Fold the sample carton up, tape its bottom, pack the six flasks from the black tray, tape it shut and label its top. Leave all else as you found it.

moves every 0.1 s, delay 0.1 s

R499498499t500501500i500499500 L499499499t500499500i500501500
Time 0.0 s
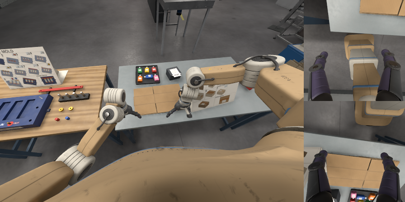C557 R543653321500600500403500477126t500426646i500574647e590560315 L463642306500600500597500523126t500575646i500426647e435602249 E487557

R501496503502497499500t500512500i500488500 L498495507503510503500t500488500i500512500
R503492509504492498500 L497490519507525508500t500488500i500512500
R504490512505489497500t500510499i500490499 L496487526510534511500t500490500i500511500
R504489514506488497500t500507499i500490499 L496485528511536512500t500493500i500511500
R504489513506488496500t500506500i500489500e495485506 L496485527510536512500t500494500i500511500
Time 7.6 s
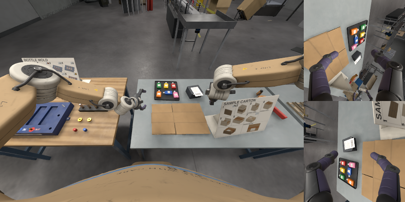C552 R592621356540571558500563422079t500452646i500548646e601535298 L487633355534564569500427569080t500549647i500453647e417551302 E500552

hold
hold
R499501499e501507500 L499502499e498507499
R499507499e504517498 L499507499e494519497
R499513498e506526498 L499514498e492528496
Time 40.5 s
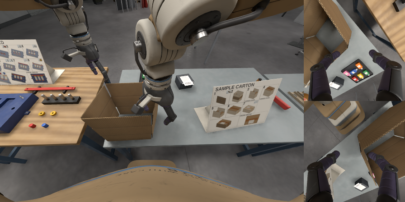C552 R503578295500600500420500560070t500456646i500543647e558493288 L438578346501600500423501563070t500544646i500457646e420501293 E500552

R522491521506462503500t500472500i500529500e527489495 L513491483495507496500t500528500i500471500
R522490521507461502500t500477499i500524499 L513491483495507495500t500523500i500476500
R521490521508461502500t500488499 L512491483495508495500
R520491521508461501500 L511491483496508495500t500504499e502492495
R520491521509462500500 L512491483496507495500i500499500
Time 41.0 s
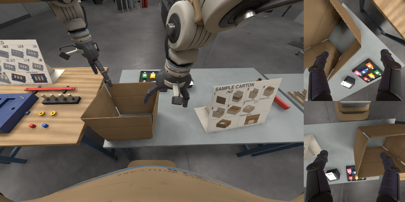C552 R514574307491599509401492493126t500426646i500573647e573489285 L445574338509599491433512573126t500574646i500426647e419497291 E500552

R521491522510461499500 L512491482496507494500
R521491521510462499500e522496493 L512491483496507494500
R521491521511462498500 L511491484496507494500
R521491521512462497500 L512490483496507494500
R520491521513462497500 L512491483496507494500
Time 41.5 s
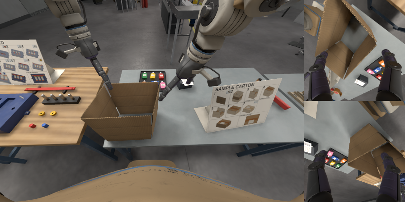C552 R525570320483597518431501428126t500425646i500574646e586487281 L451569330517597483445524580126t500575646i500426647e417495288 E500552

R519491521513463496500 L512492484496507494500
R521491522514463495500e516500492 L512491483496507493500
R520491522515463494500 L511491483497507493500
R520490521515463494500 L511491483497507493500
R520490521515463494500 L511491483497507493500
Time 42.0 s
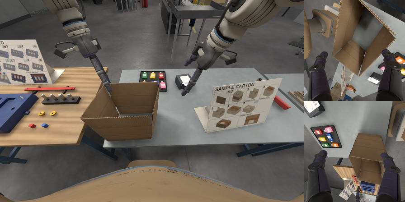C552 R534566331475593526486523404126t500425646i500574646e594487278 L457565322525594475457534584126t500575646i500426647e414494287 E500552

R519492520515467494500e516509500 L511492484497507494500
R511495512510480496500e510508502 L507495490498504496500
R504497503504493498500
hold
hold
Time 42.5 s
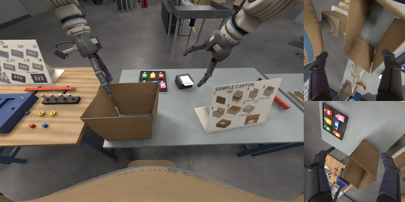C552 R541563340469590531532540414126t500425646i500574646e601490276 L462562316530590469468540586126t500575646i500426647e412494286 E500552

hold
hold
R499499499
R498499499 L499500499
R498499499
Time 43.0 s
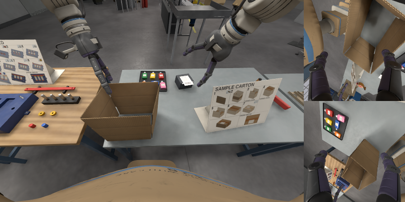C552 R541563340470590531531541414126t500425646i500574646e601490276 L462562317530590469468540586126t500575646i500426647e412494287 E500552

hold
hold
hold
B500500504
B499501517
B497501535
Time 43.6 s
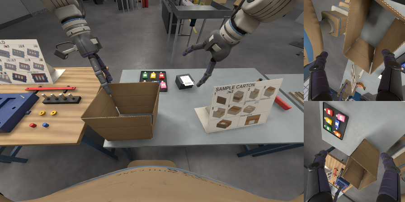C552 R541563340470590531531541414126t500425646i500574646e600490277 L461563317530590469468540586126t500575646i500426647e412494287 E500552

B496502550
B495502560
B494502562
B495502557
B496502549
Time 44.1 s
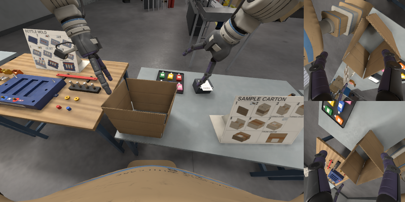C552 R541563340470590531531540414126t500425646i500574646e602490275 L461563317530590469468540586126t500575646i500426647e414494289 E500552

B497502533
B499501515
hold
hold
hold
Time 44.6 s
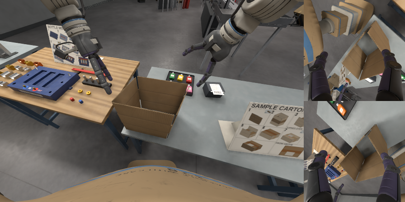C552 R541563340470590531531540414126t500425646i500574646e600490277 L461563317530590469468541586126t500575646i500426647e412494287 E500552

hold
hold
hold
hold
R500517501500498500500 L498517496500498500500
R500535503500496500500 L495535493500496500500
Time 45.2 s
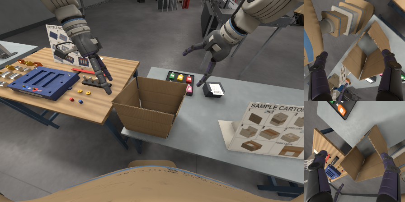C552 R541563340470590531531541414126t500425646i500574646e601490277 L461563317530590469468540586126t500575646i500426647e412494287 E500552

R500541504500495500500e506527521 L494541493500495500500
R500539502501496500500 L495539494500496500500
R499535500501498500500 L499535495
R496528500 L503528495501499499500
R488518501 L511519494
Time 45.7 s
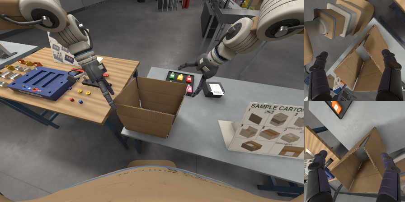C552 R540585342468590529537540416126t500425646i500574646e602503287 L460585314532590470463541583126t500575646i500426647e401510292 E500552

R481510503 L518510494
R477506504 L522506494
R477505504 L523505493
R477505504 L523505493500500500500
R477506504i500498501 L523506493t500498501
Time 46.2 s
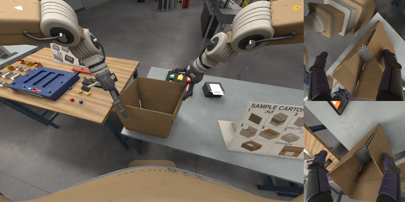C552 R530591344468590529538540417126t500425646i500576645e593505293 L470591311532590471462540583126t500577645i500426647e406513296 E500552

R479511503i500496502 L521511494t500496502
R481516503i500494503 L519516495
R484519502i500493504 L516519497t500495502
R486521500i500494503 L514521498
R489522496i500494503 L511522500
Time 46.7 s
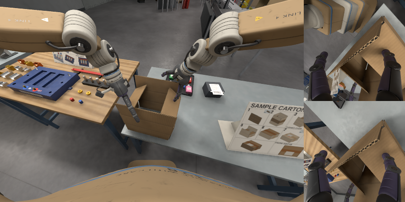C552 R521596346469591528538539416126t500425646i500576646e585509297 L479596310532591472462539584126t500575646i500426647e412517299 E500552

R492520492502500501500e494511505 L508520504
R493513485502498501500i500494502 L506513511499499499500e513507504
R494505479501497501500 L506505518499496499500t500499501
R496502475501495501500 L505501521499494499500
R496502473501493501500i500504498 L503501523499493499500t500504499
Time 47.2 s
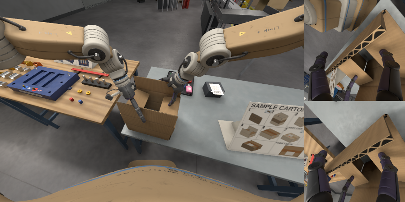C552 R517603341468590528540540418125t500425646i500567649e582512299 L483604315533590472460540582126t500570648i500426647e418521301 E500552

R497502474500491500500i500507497 L501501524500491500500t500506498i500501500
R499501475499489499500i500511497 L499501523501489501500t500508497
R502500482496487497500i500515496 L496500515504487503500t500509497
R505498489494486494500t500504502i500517495 L494496509507486505500t500510496i500505502
R507498493493486493500t500506502i500517493 L491495504508486507500t500511495i500508503
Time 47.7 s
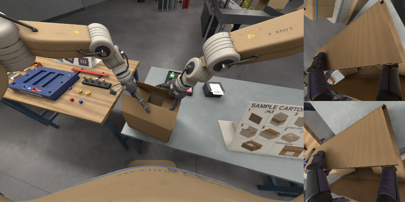C552 R516604331464591520553538424126t500421644i500564650e585511298 L484604325535591480447537576126t500569648i500420644e420523302 E500552

R508498495492486493500t500508503i500516493 L490495501507485507500i500510504
R509500498493485493500t500509504i500514494 L490498499506484507500t500508496i500512505
R508501500494484493500t500511504i500504498 L492500499506484506500t500501500i500515507
R508503500495484493500t500513505i500495502 L492502498505484506500t500496502i500517507
R508507500494484492500t500515506i500492503 L492506497505484507500t500494502i500520508
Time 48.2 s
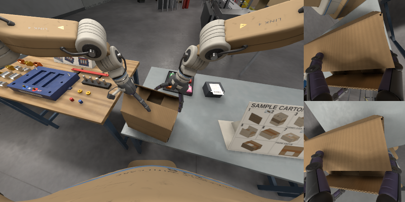C552 R520603331473596501573522435126t500418643i500582643e579509298 L481603325527596500427521565126t500580643i500416642e415519301 E500552

R507515499492484488500t500518507i500493503e462514508 L492513498507483512500t500495502i500525510
R506520499490486485500t500522509i500494503e451523509 L493519499509484515500t500497501i500530512
R503515498492492489500t500520507i500498501 L495517499508488512500i500538515
R503508497496497493500t500520507 Li500537513
Rt500518506 L497504499502498505500t500501500i500533510
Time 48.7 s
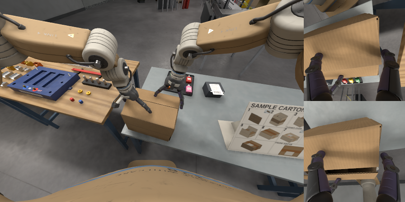C552 R522608332488598486588504452126t500423645i500573647e565515301 L479608325513598513413505549126t500574646i500418643e422519302 E500552

Li500529508
Ri500501500
Li500521505
Li500519505
Li500517504
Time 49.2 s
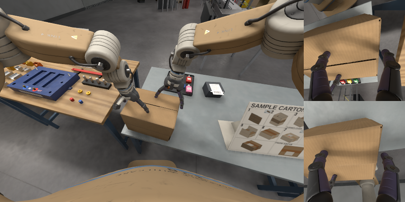C552 R522608332490598486588503453126t500427647i500574647e563515301 L479608324511598514412503548126t500574646i500432649e423519302 E500552

R504496496 L496496500i500516504
R504482496t500513504 L496482500i500515504
R504468496t500509503 L496468500i500511502
R506460496t500504501 L495460500i500506501e500473490
R509456495t500499500 L492456500i500499499e497470487
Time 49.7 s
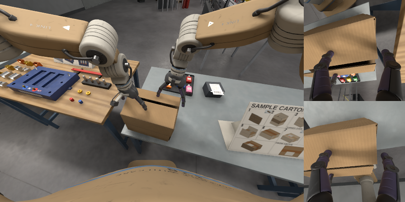C552 R522601331491599486588501452121t500437650i500574647e563510299 L478601324510598515412502548117t500575646i500441652e422514300 E500552

R513452494t500493498 L488451502i500494499e494465482
R512460495t500490497 L488460502i500486496e494472484
R507478497t500491497 L493478501i500486496e498485491
hold
R501500499t500497499 L499499500i500495498
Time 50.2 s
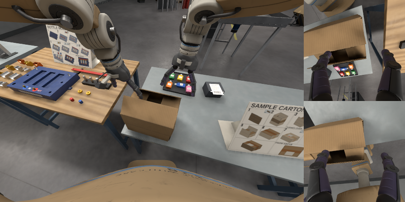C552 R527581330492599485588500453126t500428647i500574647e566498293 L473581326509598516412500548126t500575646i500432649e419500293 E500552

hold
B500498499
B501492493
L502499498i500499500 B502483485
B502473477
